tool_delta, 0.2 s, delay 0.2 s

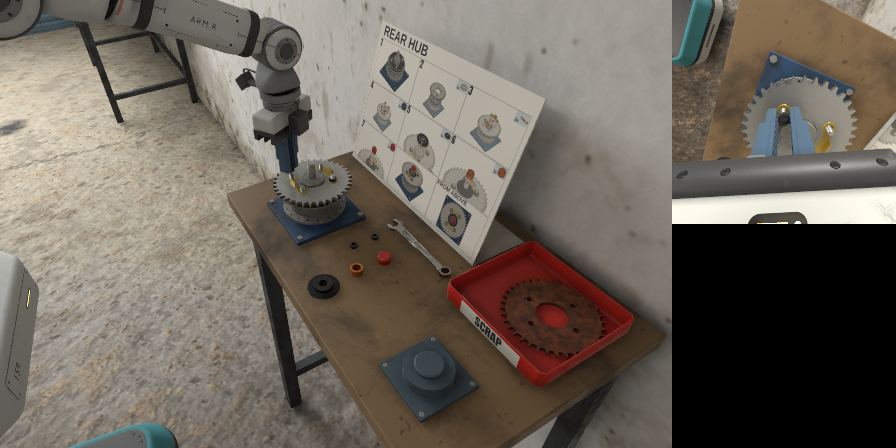R -111 492 760, -1 100 0, 55 1 84, 12. Base. Camera 605, -3 65 76, 100 4 0

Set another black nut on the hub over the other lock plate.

R500499512500500500497 B500500500
